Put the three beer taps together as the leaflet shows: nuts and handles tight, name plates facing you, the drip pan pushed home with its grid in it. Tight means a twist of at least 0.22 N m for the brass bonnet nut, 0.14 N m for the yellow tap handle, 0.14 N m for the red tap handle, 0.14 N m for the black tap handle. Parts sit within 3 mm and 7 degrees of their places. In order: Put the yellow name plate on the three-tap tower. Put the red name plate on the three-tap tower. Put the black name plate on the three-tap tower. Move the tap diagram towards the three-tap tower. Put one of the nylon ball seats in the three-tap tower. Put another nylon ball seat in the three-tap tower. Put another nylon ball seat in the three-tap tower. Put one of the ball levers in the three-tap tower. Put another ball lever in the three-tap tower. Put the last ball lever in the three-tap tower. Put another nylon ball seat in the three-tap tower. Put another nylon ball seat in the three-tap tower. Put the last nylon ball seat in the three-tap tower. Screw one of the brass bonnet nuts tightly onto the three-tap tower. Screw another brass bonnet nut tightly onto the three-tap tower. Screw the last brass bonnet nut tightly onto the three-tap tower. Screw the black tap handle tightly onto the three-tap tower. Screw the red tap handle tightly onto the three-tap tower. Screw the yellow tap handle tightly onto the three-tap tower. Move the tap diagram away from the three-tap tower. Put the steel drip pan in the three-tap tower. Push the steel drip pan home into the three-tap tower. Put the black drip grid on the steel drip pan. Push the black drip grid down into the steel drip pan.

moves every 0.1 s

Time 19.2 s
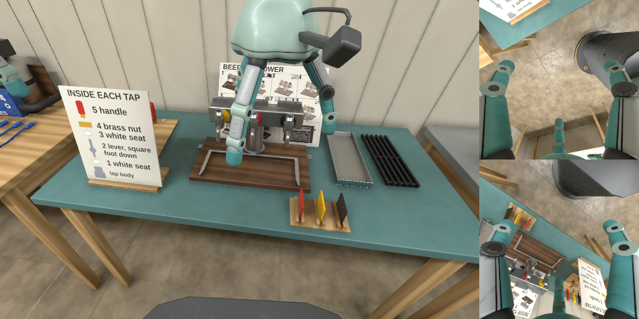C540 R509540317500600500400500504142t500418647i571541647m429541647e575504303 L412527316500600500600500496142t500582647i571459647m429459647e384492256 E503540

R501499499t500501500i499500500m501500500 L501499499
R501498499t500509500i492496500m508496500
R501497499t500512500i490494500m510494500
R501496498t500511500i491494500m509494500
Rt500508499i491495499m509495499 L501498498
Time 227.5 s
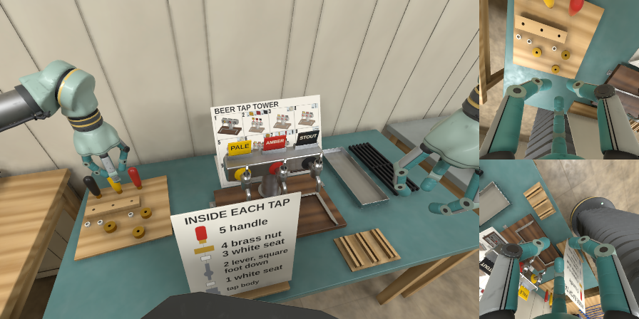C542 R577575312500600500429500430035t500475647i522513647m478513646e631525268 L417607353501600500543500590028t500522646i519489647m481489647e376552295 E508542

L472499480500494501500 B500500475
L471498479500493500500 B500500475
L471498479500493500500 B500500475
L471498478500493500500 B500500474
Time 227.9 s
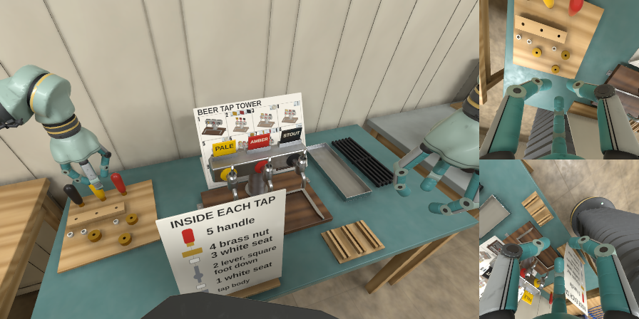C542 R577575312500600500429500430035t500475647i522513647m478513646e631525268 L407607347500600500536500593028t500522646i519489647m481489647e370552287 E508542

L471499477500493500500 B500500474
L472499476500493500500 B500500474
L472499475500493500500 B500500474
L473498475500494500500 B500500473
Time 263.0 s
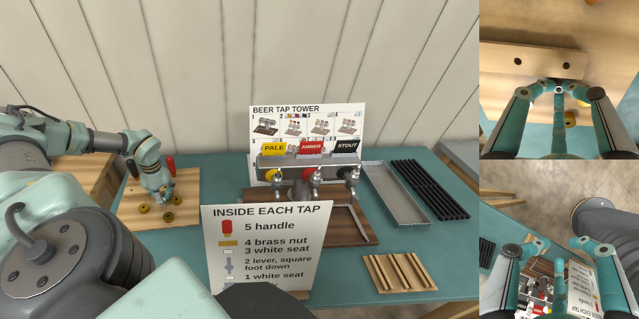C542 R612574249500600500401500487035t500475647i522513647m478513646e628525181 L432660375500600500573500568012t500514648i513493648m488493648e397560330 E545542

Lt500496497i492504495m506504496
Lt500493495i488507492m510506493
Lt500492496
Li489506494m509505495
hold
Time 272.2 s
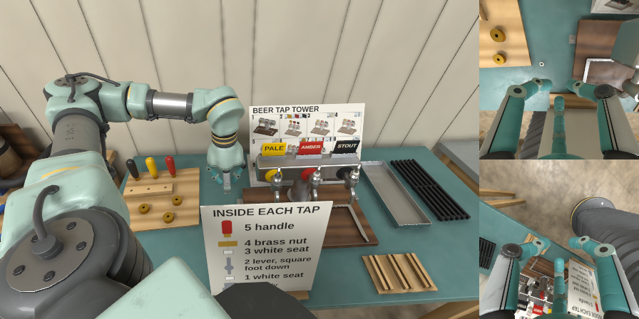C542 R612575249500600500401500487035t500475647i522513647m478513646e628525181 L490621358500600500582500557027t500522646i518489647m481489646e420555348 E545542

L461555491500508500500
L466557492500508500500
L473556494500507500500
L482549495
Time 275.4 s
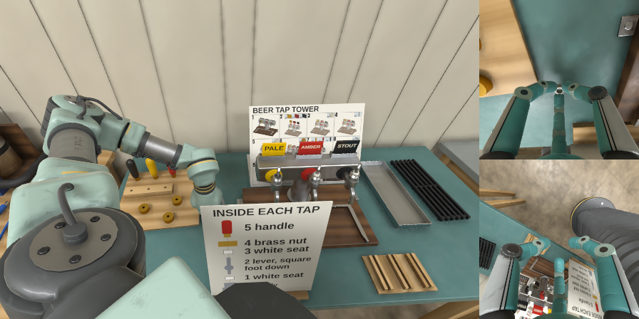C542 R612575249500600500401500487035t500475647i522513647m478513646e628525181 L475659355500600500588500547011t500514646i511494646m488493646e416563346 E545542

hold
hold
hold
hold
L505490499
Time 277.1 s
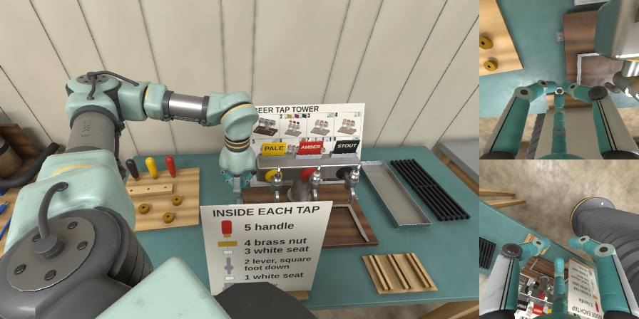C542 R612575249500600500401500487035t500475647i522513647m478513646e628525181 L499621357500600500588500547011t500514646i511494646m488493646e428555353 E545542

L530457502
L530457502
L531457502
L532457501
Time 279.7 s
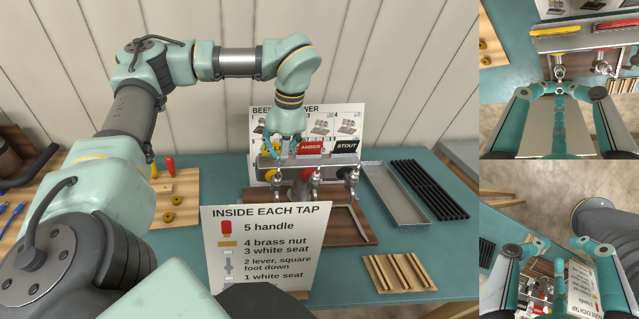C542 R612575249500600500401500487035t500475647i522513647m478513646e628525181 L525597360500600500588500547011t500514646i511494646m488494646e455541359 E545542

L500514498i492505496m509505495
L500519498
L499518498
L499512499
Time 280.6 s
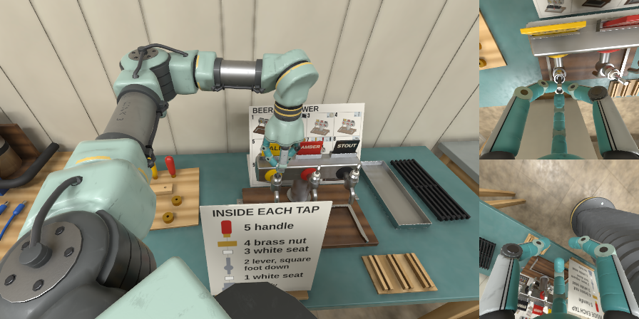C542 R612575249500600500401500487035t500475647i522513647m478513646e628525181 L525604359500600500588500547011t500514646i512494646m488493646e455545359 E545542

L499516499
L499522499
L499522499
L499516499
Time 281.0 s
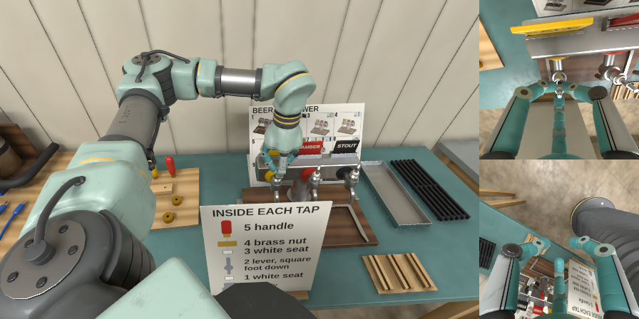C542 R612575249500600500401500487035t500475647i522513647m478513646e628525181 L525609359500600500588501547011t500514646i512494646m488493646e455548360 E545542

hold
hold
hold
hold
Lt500497498i496502498m504502498
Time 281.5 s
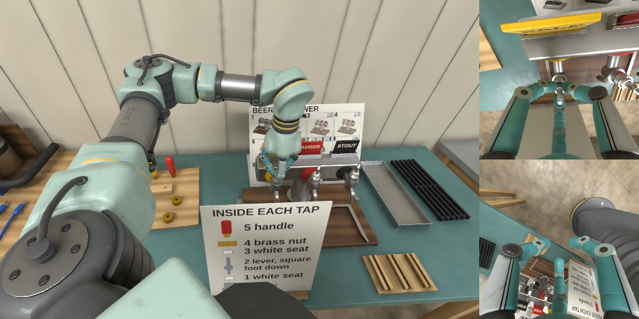C542 R612575249500600500401500487035t500475647i522513647m478513646e628525181 L525612359500600500588500547011t500514646i512494646m488493646e455549360 E545542

Lt500499500i499500500m500500501
Lt500501500i501499500m499499500
Lt500503500i503499500m498499500
Lt500504500i503498500m497498499
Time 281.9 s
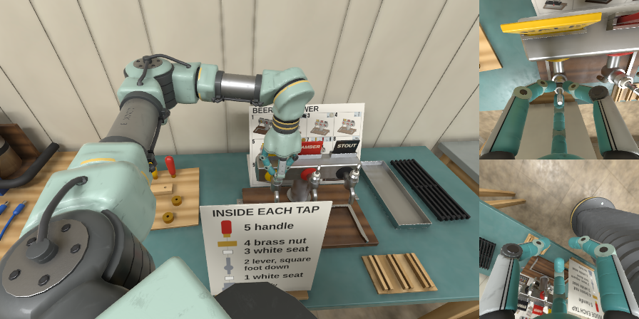C542 R612575249500600500401500487035t500475647i522513647m478513646e628525181 L525612359500600500588500547014t500515646i513493647m487492647e455549360 E545542

hold
Li503498500
hold
L500492499m499499500
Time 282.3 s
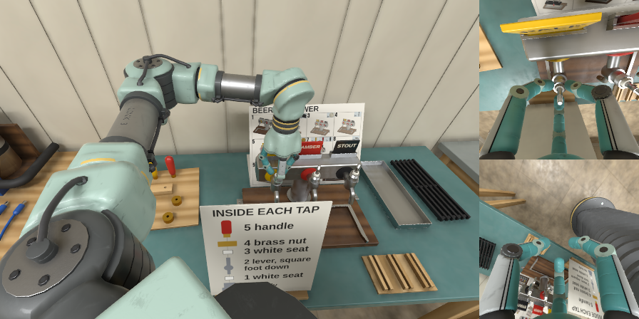C542 R612575249500600500401500487035t500475647i522513647m478513646e628525181 L525612359500600500588500547021t500519646i516491646m484491646e455549360 E545542

L500480499i501499500
L498469499t500509500i507495500m492496500
L495462499500499500500t500513500i511493500m489494500
L485465499500495500500
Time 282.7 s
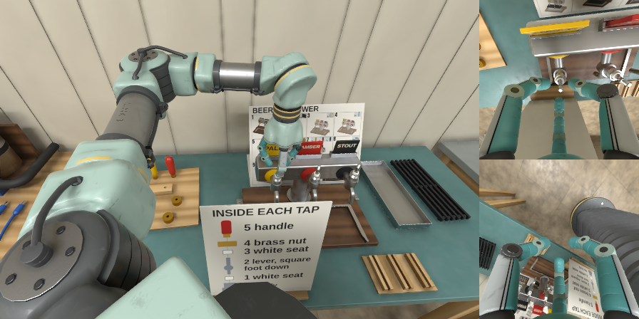C542 R612575249500600500401500487035t500475647i522513647m478513646e628525181 L525605359500600500588500547034t500526646i521488646m479488646e454546359 E545542

L469474498500488500500
L452487498500481500500
L439500498500475500500
L433509498500472500500
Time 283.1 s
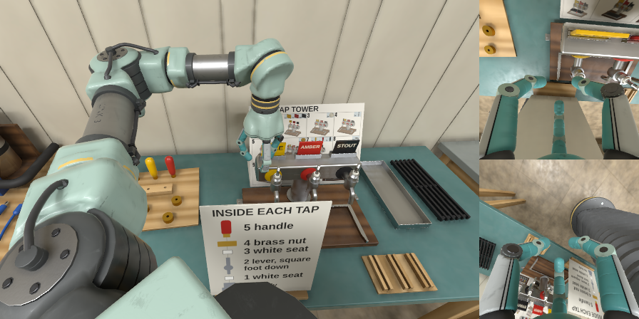C542 R612575249500600500401500487035t500475647i522513647m478513646e628525181 L510599359500600500577500564047t500532646i528484647m473484646e442544357 E545542

L431516498500471500500
L431520497500471500500
L432523497500471501500
L433525497500470501500
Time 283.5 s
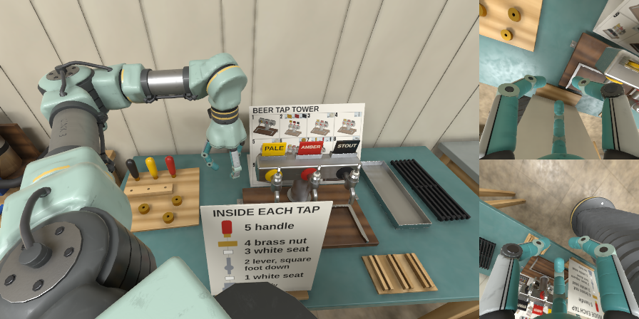C542 R612575249500600500401500487035t500475647i522513647m478513646e628525181 L489606359500600500553500585047t500532646i528484647m473484646e422550349 E545542

L433527497500470501500
L434530497500470500500
L435532497500471500500
L437535497500471500500
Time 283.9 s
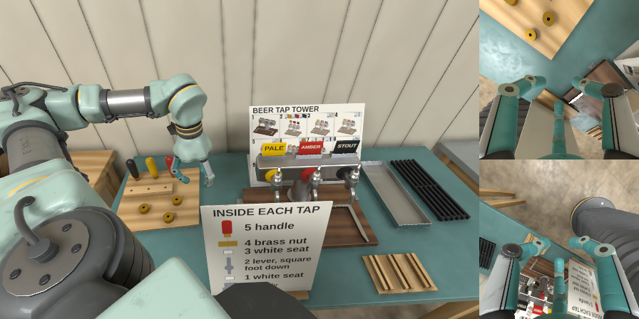C542 R612575249500600500401500487035t500475647i522513647m478513646e628525181 L469616358501600500523500597047t500532646i528484647m473484646e404554337 E545542

L439537497500471501500e461509458
L442540497500470501500e466510460
L445544497500470500500
L451548498501472500500
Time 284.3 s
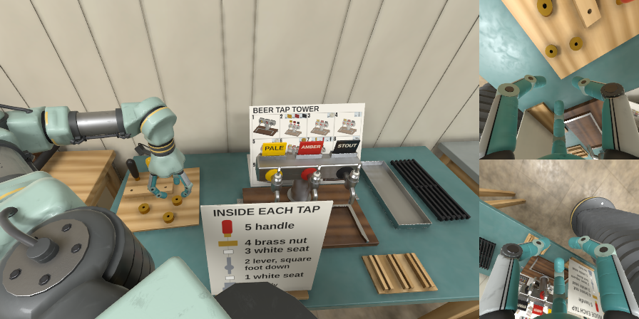C542 R612575249500600500401500487035t500475647i522513647m478513646e628525181 L450629358500600499490501600047t500532646i528484647m473484646e392557324 E545542

L458554498501475500500
L469552498501480501500
L481545498
L491532498500494500500
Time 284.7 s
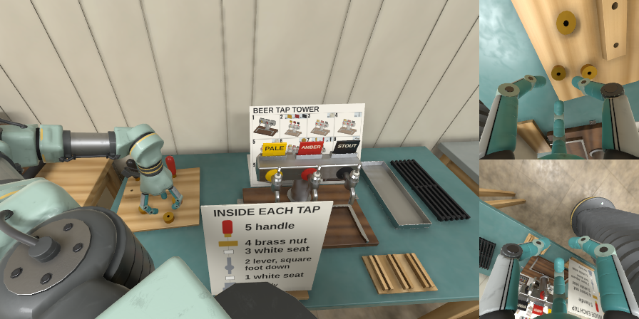C542 R612575249500600500401500487035t500475647i522513647m478513646e629526181 L441645357500600500470500595047t500532646i528484647m473484646e388559319 E545542

L497518498
hold
hold
hold
hold
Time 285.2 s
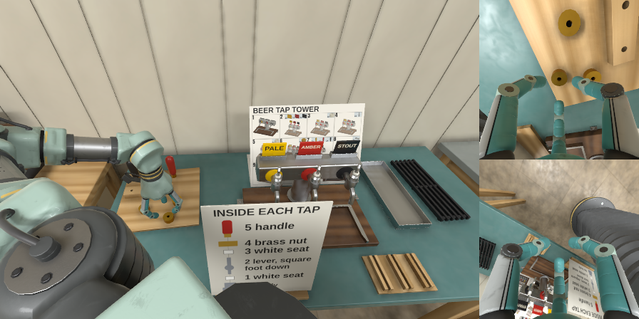C542 R612575249500600500401500487035t500475647i522513647m478513646e628525181 L440649357500600500469500595047t500532646i528484647m473484646e389559320 E545542

hold
hold
L501498499
hold
L501498499
L501498499
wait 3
L500507499
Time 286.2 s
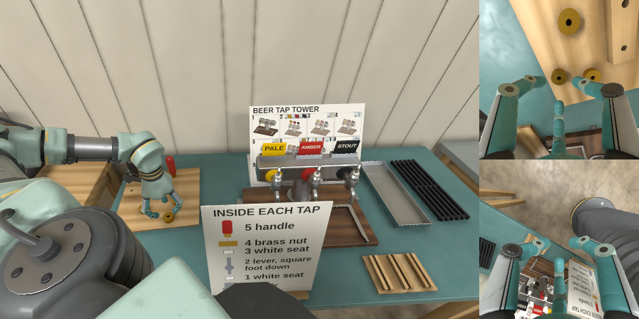C542 R612575249500600500401500487035t500475647i522513647m478513646e628525181 L441649357500600500469500595047t500532646i528484647m473484646e389559320 E545542

L499516499
L499523499
L499525499t500496500i496502500m503502500e511496516
L499524499t500495500e512494517
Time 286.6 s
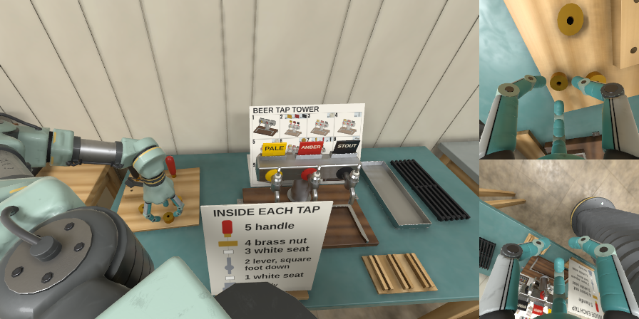C542 R612575249500600500401500487035t500475647i522513647m478513646e628525181 L441655357500600500469500595046t500531646i527484647m473485646e391559323 E545542

L500521498i496503500m503502500e513495517
L500514498t500495500i496503500m504502500
Lt500496500i496503500
Lt500496500i496502500m504502500
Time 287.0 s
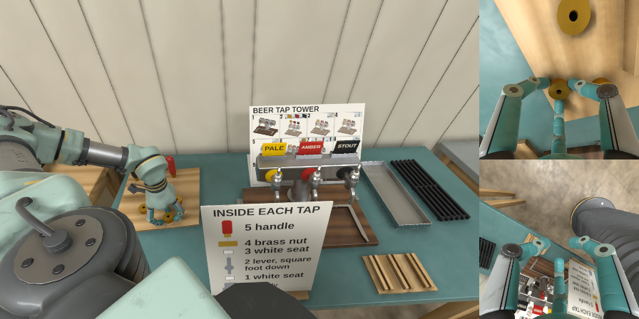C542 R612575249500600500401500487035t500475647i522513647m478513646e628525181 L441661357500600500469500595035t500525646i522488647m477487646e394558327 E545542

Lt500495500i496502500m503502500
Lt500501500i499500500m503502500
Lt500499499i498501499m501501500
Lt500495498i493504497m505503498
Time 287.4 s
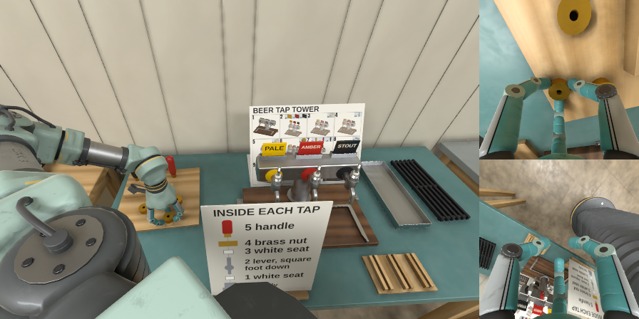C542 R612575249500600500401500487035t500475647i522513647m478513646e628525181 L441661357500600500469500595032t500524647i521488647m479488647e394558327 E545542

Lt500491497i489506495m509505496
Lt500491497m510505496
Li490506496m510505496
L500491499i491507496
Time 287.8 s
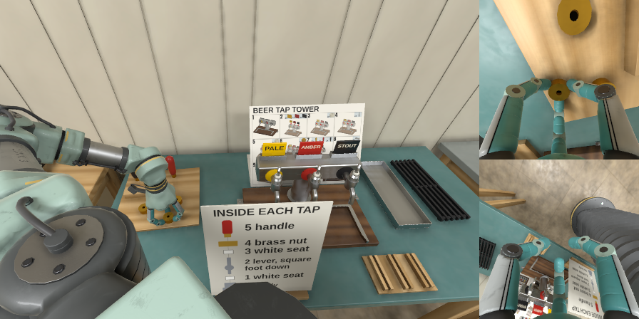C542 R612575249500600500401500487035t500475647i522513647m478513646e628525181 L441661357500600500469500595030t500522646i519488646m480488646e394558327 E545542

L501479499
L506463500500496500500
L514450499500492500500
L524443500500487500500
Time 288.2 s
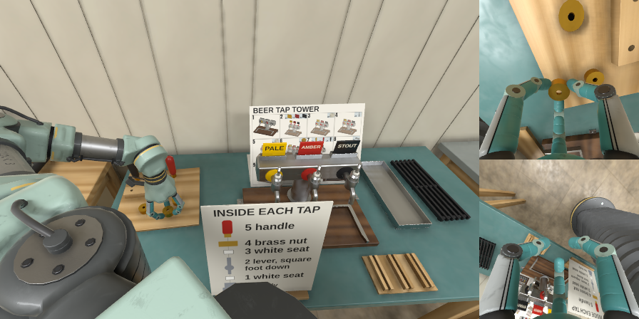C542 R612575249500600500401500487035t500475647i522513647m478513646e629525181 L443650357500600500465500593030t500523646i520489646m480488646e392557324 E545542

L534441500500484500500
L542443500500482500500
L549446500500481500500
L552450500500481501500
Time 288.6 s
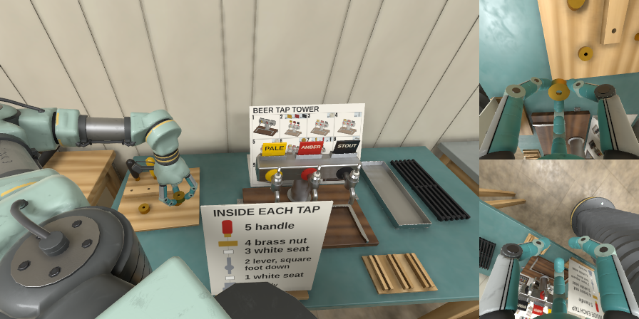C542 R612575249500600500401500487035t500475647i522513647m478513646e628525181 L456633358500600500447500585030t500523646i520489646m480488646e394556326 E545542

L555453500500481500500
L557455500500481500500
L559457500500481500500
L560459500500481500500
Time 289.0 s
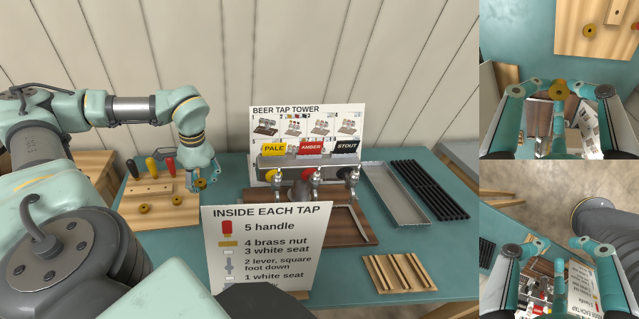C542 R612575249500600500401500487035t500475647i522513647m478513646e628525181 L472620358500600500433500574030t500523646i520489646m480488646e404555338 E545542

L561461501500481500500e555488538
L562462501500481500500e558484536
L563463501500481500500
L563465501500481500500
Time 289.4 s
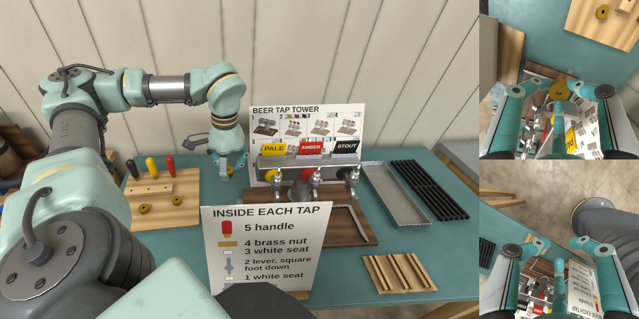C542 R612575249500600500401500487035t500475647i522513647m478513646e628525181 L493608359500600500417500556030t500523646i520489646m480488646e421551349 E545542

L564466500500481500500
L565467500500481500500
L565468500500481499500
L566470500500481499500
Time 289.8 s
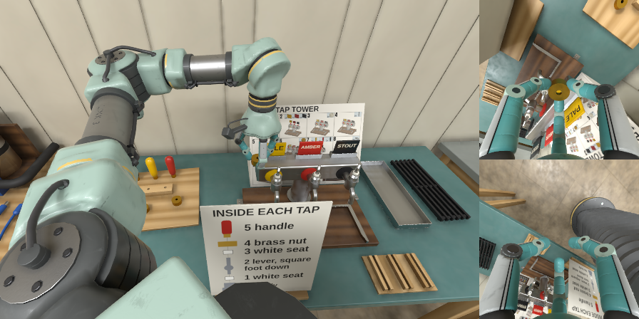C542 R612575249500600500401500487035t500475647i522513647m478513646e628525181 L514598360500600500407500537030t500523646i520489646m480488646e441545357 E545542

L566471501500482499500
L566473501500482500500
L567474501501481500500
L568476500501481500500
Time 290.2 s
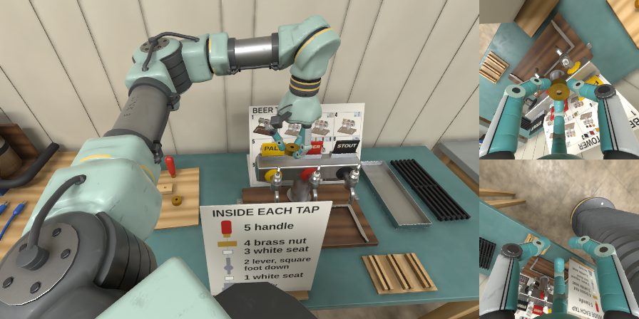C542 R612575249500600500401500487035t500475647i522513647m478513646e628525181 L532590361499600499402500520030t500523646i520489646m480488646e462541359 E545542

L568477500501481499500
L568480500500481499500
L568482501500481499500
L569487501500481500500
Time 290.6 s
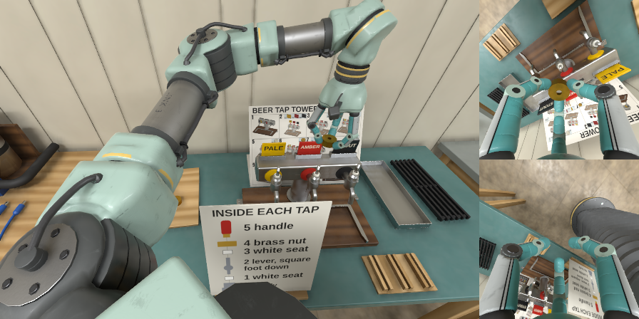C542 R612575249500600500401500487035t500475647i522513647m478513646e628525181 L557583362500600499400500497030t500523646i520489646m480488646e484536356 E545542

L569492501501481500500
L563501501501484500500
L552511500501488499500
L536521500
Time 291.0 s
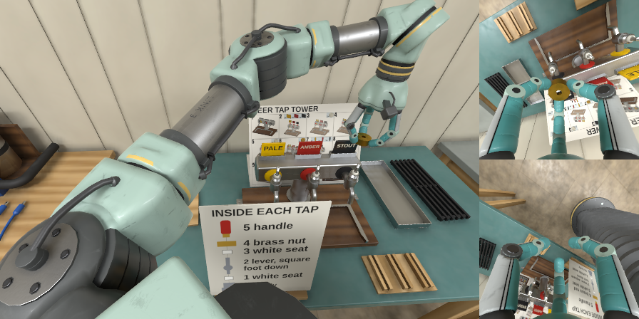C542 R611575249500600500401500487035t500475647i522513647m478513646e627525181 L575583362499600499402499481030t500523646i520489646m480488646e506535348 E545542

L519527500501497499500
L507524501
hold
L499506500
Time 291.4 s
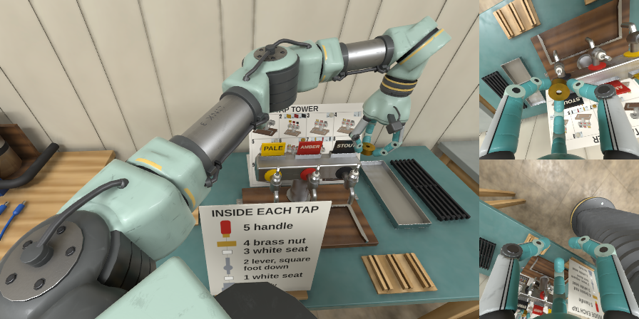C542 R611575249500600500401500487035t500475647i522513647m478513646e627525181 L580591362500600500402499478030t500523646i520489646m480488646e512540346 E545542

hold
hold
L498499499
L498501499i492508496m509506495
